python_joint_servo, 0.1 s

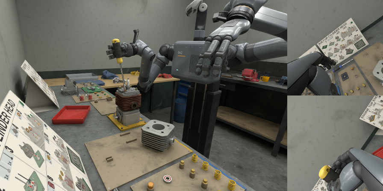R joints 26 18 -24 129 -4 -65 129, 602 -51 368, 61 79 0, 78 -60 -20, 25, tips 16 23 124, 25 65 125, 6 65 124, -14 64 120. L joints 24 103 -4 118 90 -70 36, 540 372 326, 0 0 -100, -100 0 0, 96, tips 17 13 122, 29 -106 123, 6 -107 125, -18 -107 121. Torso joints 670. Base. Camera 976 585 379, -62 -73 -29, -77 64 4
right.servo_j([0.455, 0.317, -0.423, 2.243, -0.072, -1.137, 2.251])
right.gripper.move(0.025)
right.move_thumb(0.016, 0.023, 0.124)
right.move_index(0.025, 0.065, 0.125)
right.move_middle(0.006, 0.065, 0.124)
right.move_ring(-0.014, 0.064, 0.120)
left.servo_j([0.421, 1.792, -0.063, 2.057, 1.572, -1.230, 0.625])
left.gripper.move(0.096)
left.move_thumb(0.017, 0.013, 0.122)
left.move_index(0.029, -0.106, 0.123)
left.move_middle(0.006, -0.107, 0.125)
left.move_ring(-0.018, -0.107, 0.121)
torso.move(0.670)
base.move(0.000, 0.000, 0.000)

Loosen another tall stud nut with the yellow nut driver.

right.servo_j([0.430, 0.322, -0.478, 2.260, -0.169, -1.094, 2.240])
right.gripper.move(0.010)
right.move_thumb(0.024, 0.071, 0.101)
right.move_index(0.023, 0.037, 0.113)
right.move_middle(0.006, 0.053, 0.120)
right.move_ring(-0.014, 0.056, 0.118)
left.servo_j([0.423, 1.790, -0.065, 2.056, 1.571, -1.230, 0.624])
